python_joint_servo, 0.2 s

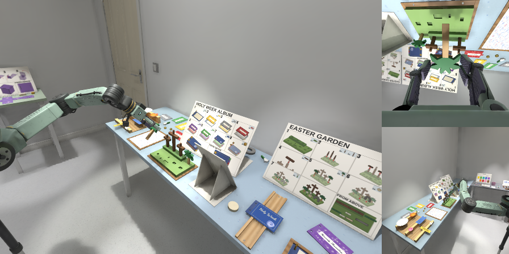R joints -39 99 71 108 -71 -80 -68, 814 -168 1019, 63 -18 -75, 10 98 -15, 64. Torso joints 617. Base. Camera 380 -872 1439, 62 63 -46, 72 -69 2
arm.servo_j([-0.683, 1.735, 1.247, 1.884, -1.243, -1.403, -1.185])
arm.gripper.move(0.064)
torso.move(0.617)
base.move(0.000, 0.000, 0.000)

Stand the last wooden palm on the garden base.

arm.servo_j([-0.683, 1.734, 1.247, 1.882, -1.244, -1.402, -1.183])
arm.gripper.move(0.055)
base.move(-0.010, -0.007, 0.000)
